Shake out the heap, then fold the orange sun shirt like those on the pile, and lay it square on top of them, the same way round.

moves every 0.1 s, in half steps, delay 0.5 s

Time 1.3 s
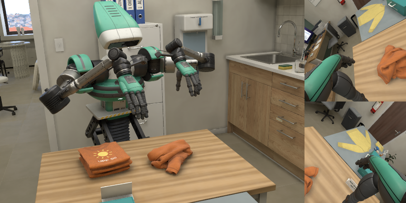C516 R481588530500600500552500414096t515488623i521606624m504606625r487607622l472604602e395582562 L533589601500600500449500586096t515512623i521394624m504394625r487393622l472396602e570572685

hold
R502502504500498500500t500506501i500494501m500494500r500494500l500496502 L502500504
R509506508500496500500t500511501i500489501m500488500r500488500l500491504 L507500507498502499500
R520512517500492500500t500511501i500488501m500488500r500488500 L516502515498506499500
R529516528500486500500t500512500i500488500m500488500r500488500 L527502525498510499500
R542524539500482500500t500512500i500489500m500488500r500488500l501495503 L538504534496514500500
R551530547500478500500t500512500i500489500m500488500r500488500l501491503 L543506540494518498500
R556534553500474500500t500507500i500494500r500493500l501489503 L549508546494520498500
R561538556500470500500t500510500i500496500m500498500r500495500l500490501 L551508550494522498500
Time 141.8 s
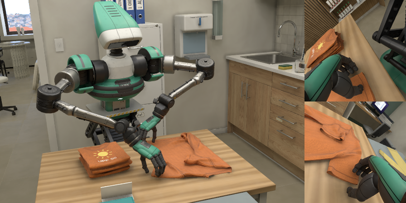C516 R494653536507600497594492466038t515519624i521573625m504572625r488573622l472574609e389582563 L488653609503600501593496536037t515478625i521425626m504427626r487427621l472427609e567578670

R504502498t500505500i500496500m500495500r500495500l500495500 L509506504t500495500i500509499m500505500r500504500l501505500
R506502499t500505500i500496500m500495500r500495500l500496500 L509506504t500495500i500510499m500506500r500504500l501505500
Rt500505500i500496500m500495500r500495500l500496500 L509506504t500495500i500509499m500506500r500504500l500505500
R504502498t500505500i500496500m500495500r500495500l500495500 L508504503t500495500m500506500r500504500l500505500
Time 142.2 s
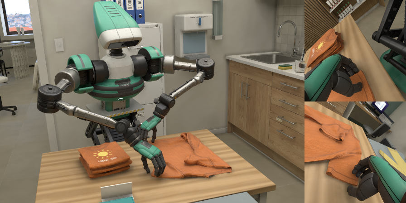C516 R495653536507600497594492466031t515521624i521568625m504566625r488567622l472568609e390582562 L488653609503600502593496536026t515472625i521429626m504434625r487432621l472433609e567578671

R504502498t500506500i500496500m500495500r500495500 L506504502t500495500i499506500m500506500r500504500l500505500
R504502498t500506500i500496500m500495500r500495500l500495500 L505504503t500495500i500506500m500506500r500505500l500505500
Rt500506500i500496500m500495500r500495500l500495500 Lt500495500i500506500m500506500r500505500l500505500
Rt500506500i500496500m500495500r500495500l500495500 Lt500494500i500507499m500507499r500505500l500505500
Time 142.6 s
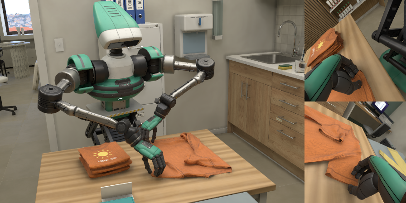C516 R496653535507600497594492466021t515525624i521563625m504560625r488561622l472562609e390582562 L490653610503600502593496536012t515467625i521438626m504441626r487437621l473439609e567578672

Rt500506500i500495500m500495500r500495500l500495500 Lt500492499i500508498r500505500l500505500
Rt500506500i500495500m500495500r500495500l500495500 Lt500495499i499504499m500503499r500506500
Rt500506500i500495500 Lt501482493i499510496m501507496r500507500
Rt500507500i500495500 Lt503470486i498517493m501510494
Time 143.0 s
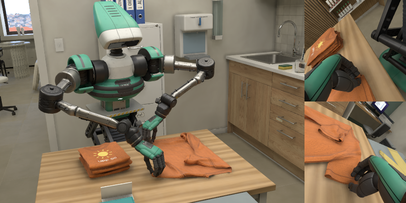C516 R496654535507600497594492466010t515531625i521558625m504554626r487555622l472556609e391582562 L491653610504600502593496536001t515462625i521445626m504447626r487442621l472446609e568578672

Rt500508499i500494499m500498499 L503506499t505462480i498522490m502513493
Rt500510499 Li495521491
Rt501517494i499491497m500495497 Li493519491
R503498499t503530487i498485493m501491495 L502500501i496521491
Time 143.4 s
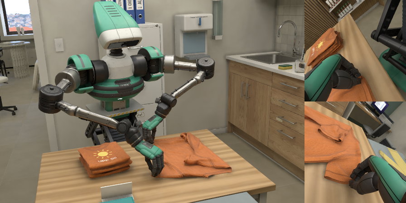C516 R496654535508600497594492466000t515536625i521553626m504549626r487549622l472550609e391582562 L490653610504600502593496536000t515461626i522447626m503449627r487449622l472451609e568578672

R503492499t504539479i497479490m501488493 L502496501t505463482
R504480500t504538480m501489494 L503490502
R505468503501500503500 L503482502
R505462503t504536481 L503478502i496522490
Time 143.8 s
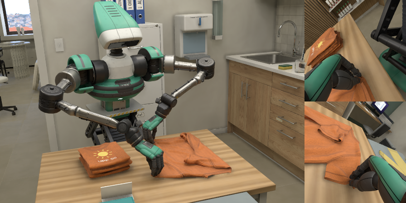C516 R496653535508600497594492466000t515538626i522551626m504549626r487547622l472549609e391582562 L491653610504600502593496536000t514459625i523448626m502451625r487453622l472451609e568578672

R505464503502500504500 L502478501
R503472502 L502482501t505463481
R503480502 L502488501
R502490501 L502494501
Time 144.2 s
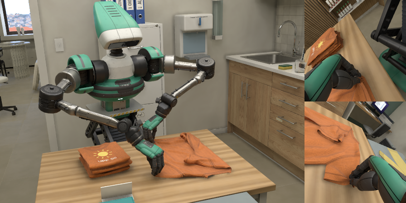C516 R497651535507600497594492466000t515541625i522551626m506549626r487547622l472549609e391581562 L491652610504600502593496536000t514458625i523448626m502451626r487453622l472451609e568578673

hold
hold
hold
hold
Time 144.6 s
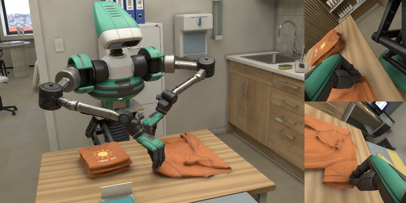C516 R498645536505600498594495466000t516541625i522552626m506549626r487547622l472549609e391579562 L492648611504600502593496536000t514458625i522448626m502451626r487453622l472451609e568576675

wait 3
R503496502499500502500
R507490504 L502498501
R515482507498500503500 L503494502
R522476510498500503500 L506490502501500498500
R530468512497500505500 L509488504
R535464516496500507500 L511488505499500497500
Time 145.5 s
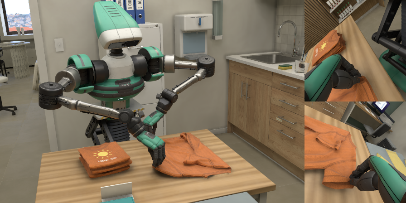C516 R498644536505600498594495466000t516541625i522552626m506549626r487547622l472549609e392578562 L492648611504600502593496536000t514458625i522448626m502451626r487453622l472451609e568576675

R539460518496500507500 L512486503500500496500
R542460520496500507500 L512486503
R545458519495498508500 L514486504
R546462520495498508500 L516488505501500498500e502486511
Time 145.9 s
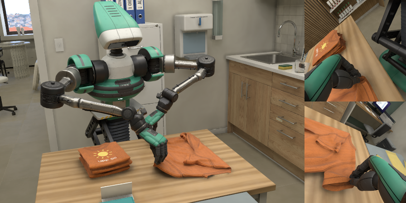C516 R501640537503600497594496466000t516541625i522552626m506549626r487547622l472549609e396576561 L493646611504600502593495536000t514458625i522448626m502451626r487453622l472451609e569575676

R548466522495500508500e556472505 L516488505502500497500e502486508
R546472520495500508500 L516490505
R543476518495500508500 L514492504
R541486517496500507500 L514494504501500498500
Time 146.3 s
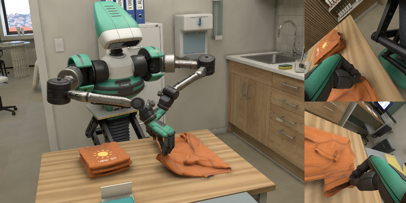C516 R509632541498600494594500466000t516541625i522552626m506549626r487547622l472549609e405572561 L495644612506600503593493536000t514458625i522448626m502451626r487453622l472451609e569574678

R541494517496500507500 L513498506
R540504516494498506500 L515500507500500500500
R540510516494498506500 L515504507499500502500
R540514516493498507500 L516504505498500503500
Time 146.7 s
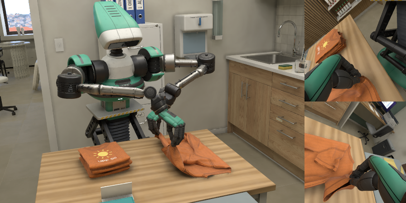C516 R518626544492599490594505466000t516541625i522552626m506549626r487547622l472549609e416568562 L499642613508600504593491536000t514458625i522448626m502451626r487453622l472451609e569572681

R539518518493498507500 L517506506497500505500
R539522518492498505500 L517506506498500506500
R540524516492500505500 L517508506498498506500
R538522515492500505500 L516508505498500506500
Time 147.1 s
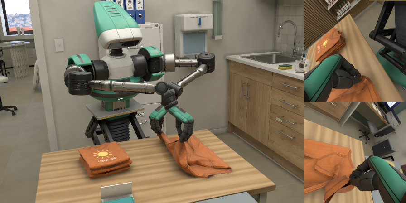C516 R525625547487598487594508466000t516541625i522552626m506549626r487547622l472549609e424567564 L501641614508600504593491536000t514458625i522448626m502450626r487453622l472451609e570572683

R535522513494498506500 L515510507497500505500
R530522512494498506500 L513510506497500505500
R530524512494498506500 L513510506498500506500
R528522511494500506500 L511510505497500508500
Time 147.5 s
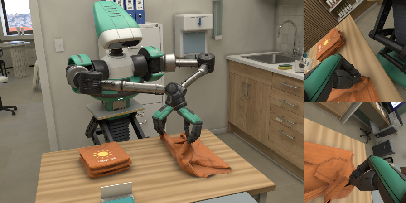C516 R534629551483597482594511467000t516541625i522552626m506549626r487547622l472549609e437569569 L505643615504600502593495536000t514458625i522448626m502450626r487453622l472451609e570574689

R528524511496500507500e540532533 L511512505496500509500
R527526510496498507500e535540534 L513512506495500511500
R526530512496498507500e537540538 L513514506497500512500
R524528511494498506500 L511514505497500512500
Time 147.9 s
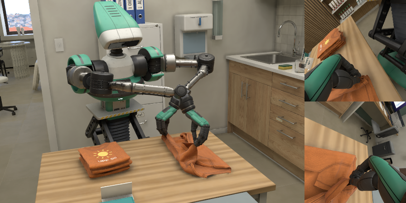C516 R541634553479595478594513467000t516541625i522552626m506549626r487547622l472549609e446571575 L508645616500600500593499536000t514458625i522448626m502451626r487453622l472451609e570575693

R522526510494498506500 L508512505495500511500
R517520506 L509510504496500509500
R513516506498500503500 L507508504497500508500
R508510503 L503506502
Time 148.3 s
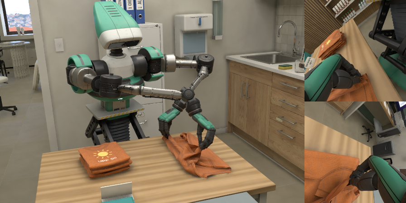C516 R547639555474593475593517468000t516541625i522552626m506549626r487547622l472549609e454578582 L510647617493600498593507536000t514458625i522448626m502451626r487453622l472451609e570577697

R503504502 L500502500499500502500
hold
hold
hold
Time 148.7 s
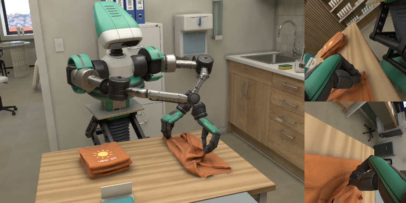C516 R551644557471592472593519468000t516541625i522552626m506549626r487547622l472549609e460581590 L512650618486599495592515535000t514458625i522448626m502451626r487453622l472451609e569579699

R502500501498498499500
R505500503497496498500
R506500506495492497500
R508498510494490494500
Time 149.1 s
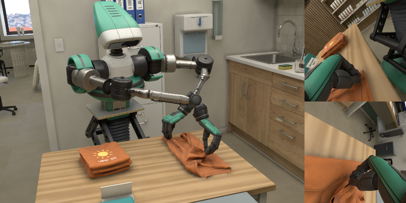C516 R551645557470591472592520467000t516541625i522552626m506549626r487547622l472549609e461581591 L512650618485599494592516535000t514458625i522448626m502451626r487453622l472451609e569579700

R508500513494486491500e484508480
R511500512492484490500e481514481
R510502514492484490500e483514482
R510502514492484490500
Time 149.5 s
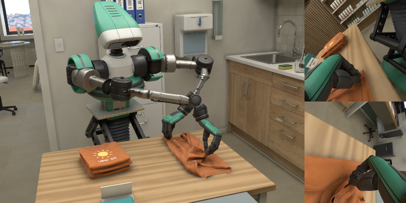C516 R552645558472591470593519469000t516541625i522552626m506549626r487547622l472549609e460581590 L512650618485599494592516535000t514458625i522448626m502451626r487453622l472451609e569579700

R513500513492482490500
R513502513492482490500
R510502511492486490500
R508502510493488493500
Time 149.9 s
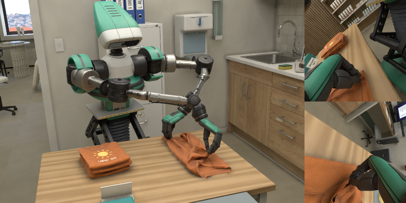C516 R554645560480591463597512478000t516541625i522552626m506549626r487547622l472549609e457583586 L512650618485599494592516535000t514458625i522448626m502451626r487453622l472451609e569579700

R506500509494490494500
R504500505
R502500501499498497500
hold
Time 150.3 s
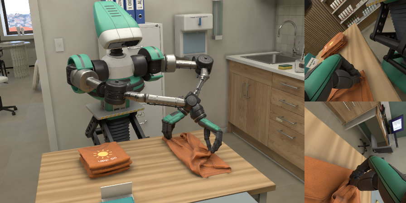C516 R557646562491590457599504489000t515541625i522552626m506549626r487547622l472549609e454584584 L512650618485599494592516535000t514458625i522448626m502451626r487453622l472451609e569579700

hold
hold
hold
hold
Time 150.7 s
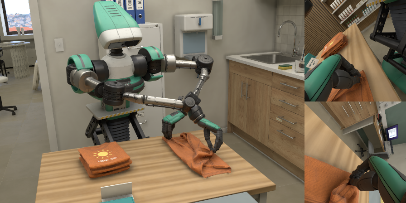C516 R559646563497588453600500494000t515541625i522552626m506549626r487547622l472549609e453584583 L512650618485599494592516535000t514458625i522448626m502451626r487453622l472451609e569579700

Rt503531484i497482492m499491495r500502500l500502501 Lt505468485i497519492m503509495r500498500l500498500
Rt501512493i499499499m498503498r499511501l498510501 Lt503487494i499502498m502498498r499489501l498491501
Rt500489499i499513500m499518500r499523502l499521501 L502500501t501511499i499488500m502483499r500479501l499481501
R497500501t499481500i499515499m498518500r500517500l501522500 Lt501519499i499482500m502481499r499479500l500479500
Rt499478501i498519499m498515500r501509499l502515499 Lt501523500i499481499m502483500r501486499l501487499
Rt499487500i499512499m499510499r501506498 Lt500515500i500488498m501491500r501493499l501492499
Rt500496500i499506500m499506500l501502499 Lt500505500i500496499r501497500l501496500
Ll501497500
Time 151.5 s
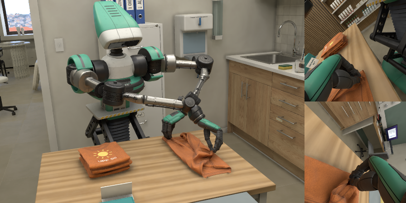C516 R559646563498588453600500494000t516541624i523553626m506550625r487554622l471554610e453584583 L512650618485599494592516535000t514458625i522447626m502448626r487447622l471446610e569579700

Rt500501500i500499500l500501500 Lt500499500
hold
hold
L502498501
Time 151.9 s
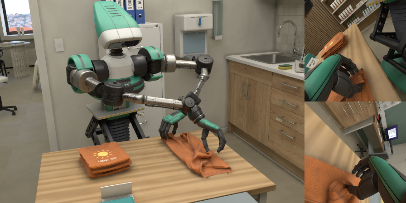C516 R559646563498588453600500494035t515521624i521572625m504570625r488569622l472573609e453584582 L512650618485599494592516535036t515479624i521428625m504429625r488429621l472428609e569579700

R498500499 L503498502
R497502498 L503500502
L505500503
R496502500 L505500503
R496502500 L506498502
L506498502
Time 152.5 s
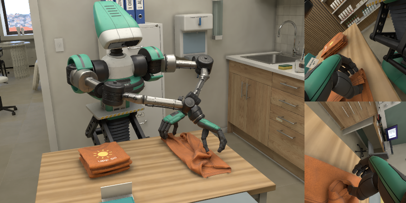C516 R559646563498588453600500494034t515522624i521571625m504572625r488572621l472574609e453584582 L512650618485599494592516535035t515478624i521428625m504428625r488428622l473426609e569579700

R498500499 L506498502
R498500499 L505500503
R498498499 L503498502
R497494501 L503494502
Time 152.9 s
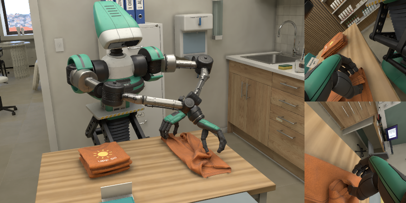C516 R558646563498588453600500494034t515522624i521571625m504572625r488572621l472574609e452585582 L513650619485599494592516535035t515478624i521428625m504428625r488428622l473426609e569579701

R500486500 L503486499
R502478501 L502482501
R502472501 L503478502
R502468501 L503474502
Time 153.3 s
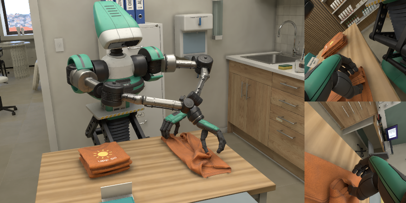C516 R558647563498588453600500494034t515522624i521571625m504572625r488572621l472574609e452585582 L515650619485599494592516535035t515478624i521428625m504428625r488428622l473426609e569579702

R500468500 L503472502
R502470501 L503474502
R498474499 L506476502500498500500
R496476500502504501500 L507476500500494500500
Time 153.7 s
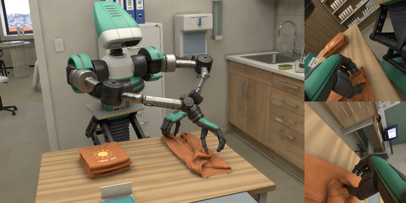C516 R558644563498588453600500494034t515522624i521571625m504572625r488572621l472574609e452583581 L515648619485599494592516535035t515478624i521428625m504428625r488428622l473426609e569578703

R490478493504508500500 L512476500500490500500
R485476490507512497500 L516476501500486500500
R480476487509518497500 L522476500501480498500
R475476486512522496500 L524474499501476498500
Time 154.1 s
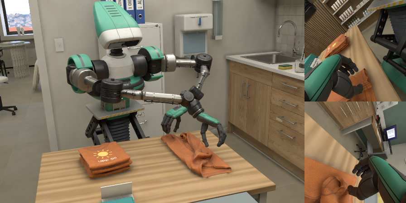C516 R558638563498588453600500494034t515522624i521571625m504572625r488572621l472574609e451580580 L516642620485599494592516535035t515478624i521428625m504428625r488428622l473426609e569577705

R474478485514522497500 L526474500501474498500
R469478482514524497500 L526476500501472498500
R470478483514524497500 L524478499501472498500
R471480482514524497500 L524478499501472498500
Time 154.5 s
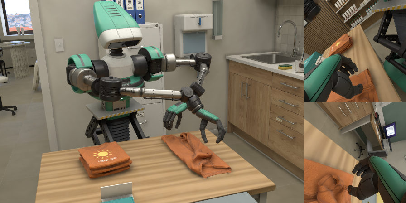C516 R556633562496590456599499488034t515522624i521571625m504572625r488572621l472574609e449577578 L519637620485599493589517542035t515478624i521428625m504428625r488428622l473426609e568575710

R475482484513522499500 L524480499501474498500
R475486486511520498500 L519482500501478498500
R480490490508516498500 L516488501501482498500
R487492491506510499500 L510492499501488498500
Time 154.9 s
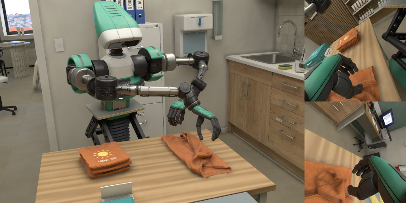C516 R550629559492594466596498472034t515522624i521571625m504572625r488572621l472574609e445576575 L524632620488599491580515559035t515478624i521428625m504428625r488428622l473426609e565574717

R493494496503506499500 L506494499500492500500
hold
hold
hold
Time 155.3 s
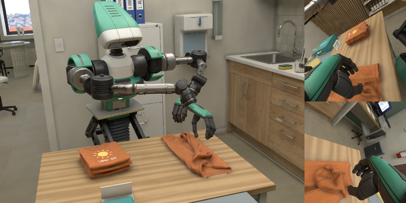C516 R544626556489596476591499458034t515522624i521571625m504572625r488572621l472574609e442575572 L529628620490599490568514572035t515478624i521428625m504428625r488428622l473426609e564573722

R498500496503500499500t500496500i500504500m500503500r500504500l500504500 L503500495501502498500t500506500i500494500m500494500r500493500l500493500
R494500491503502499500 L508500488t500512500i500488500m500488500r500488500l500489500
R490502482504504498500t500497500l500503500 L514500475504504498500t500513500i500488500m500488500r500487500
R489502476505504496500 L518500464505504496500i500492500l501495500
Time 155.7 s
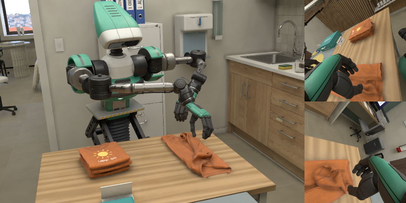C516 R543625555489597478589500454034t515522624i521571625m504572625r488572621l472574609e441574572 L530627619491599490565514575035t515478624i521428625m504428625r488428622l473426609e563573723

R486502467508506495500 L523500453505506496500
R482502462509508494500 L528500449504508493500l500498500e520492439
R479504458510510492500 L531500444506508494500l499497500
R479504455512510493500 L532498440506508494500
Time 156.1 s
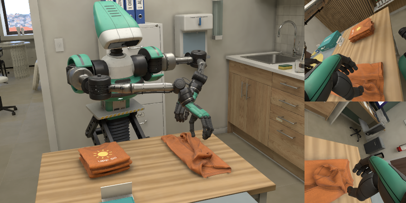C516 R542625554489597480588500453041t515519624i521575625m504575625r488576621l472578609e440575571 L531628617491599491566512574055t515488624i521418625m504418625r488417622l472416609e565573719

R478502453512510493500 L531502437506508494500l500499500
R478502450512510493500 L533500438504508493500
R477504452512510493500 L531500441504508493500
R477504454510510492500 L528500446504508493500
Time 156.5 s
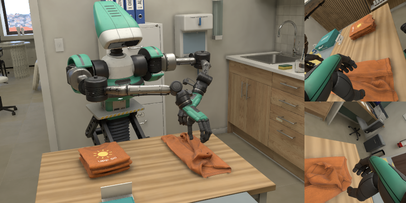C516 R539626547493599486586499449041t515519624i521575625m504575625r488576621l472578609e436576569 L537627607495600495570507571062t515492624i521415625m504415625r488414622l473413609e569572707

R479502458510510492500 L524502449504506493500e497494434
R481502459509510494500 L522502448503506495500e494492439
R484502466508508495500 L521506442503508495500
R487502472506506494500 L520510439503508495500
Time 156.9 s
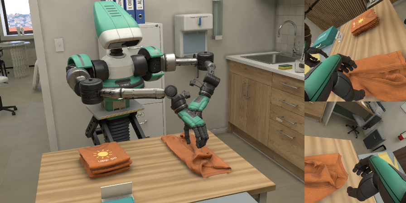C516 R535626537497600495582500442041t515519624i521575625m504575625r488576621l472578609e432577567 L544628595498600500574501567062t515492624i521415625m504415625r488414622l473412609e570572691

R489502481505504496500 L519514438503508495500
R493500486 L516516442502506494500
L513516447502506494500
L510518454502506494500
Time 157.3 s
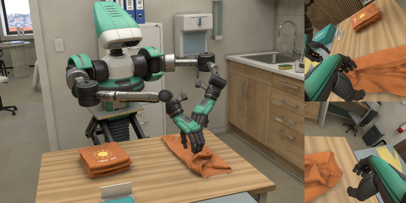C516 R531627529501600501578500437041t515519624i521575625m504575625r488576621l472578609e429579566 L549628584502600503578497563062t515492624i521415625m504415625r488414622l473412609e569571678

R501498503500502500500 L507518467
L504518479501502498500
L502520489
R500500500 L502522497e495502492
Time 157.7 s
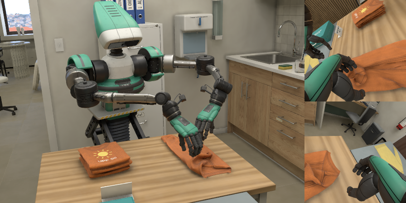C516 R530627526503600504577500436041t515519624i521575625m504575625r488576621l472578609e428579566 L552631572505600505580493559062t515492624i521415625m504415625r488414622l473412609e565573663

L500526500
L499528502
L499532502
L500530500
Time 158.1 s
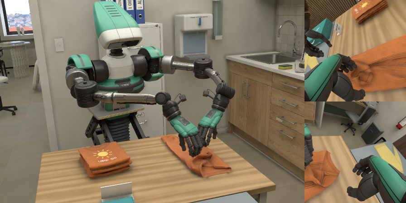C516 R530627526503600504576500435041t515519624i521575625m504575625r488576621l472578609e428579566 L553635566507600506582491557062t515492624i521415625m504415625r488414622l473412609e562575657

L499530502
L499526502
L500520500
L500514500
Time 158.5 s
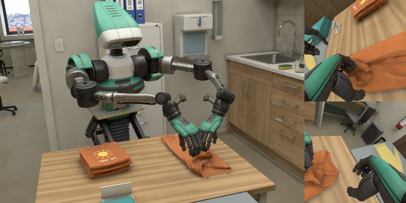C516 R530628526503600504576500435041t515519624i521575625m504575625r488576621l472578609e428579566 L554641566507600506581491557062t515492624i521415625m504415625r488414622l473412609e561577655

L503508499
L506504502
L513502501
L521500501
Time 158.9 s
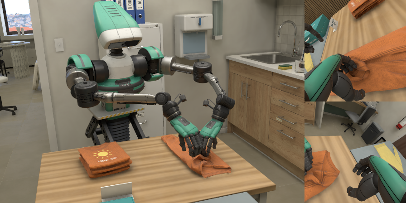C516 R530628526503600504576500435041t515519624i521575625m504575625r488576621l472578609e428579566 L554647566507600506581491557062t515492624i521415625m504415625r488414622l473412609e560580655

L523500501
L523500501
L522502500
L521500501
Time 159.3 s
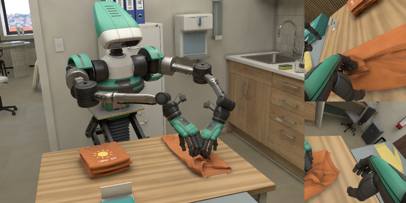C516 R530628526503600504576500435041t515519624i521575625m504575625r488576621l472578609e428579566 L555648566507600506581491557062t515492624i521415625m504415625r488414622l473412609e560581655

L516500501
L512500500
hold
hold
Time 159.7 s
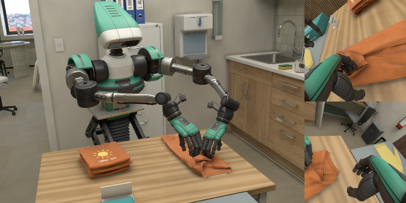C516 R530628526503600504576500435041t515519624i521575625m504575625r488576621l472578609e428579566 L559648566507600506581491557062t515492624i521415625m504415625r488414622l473412609e559582654

L500498500
hold
hold
hold
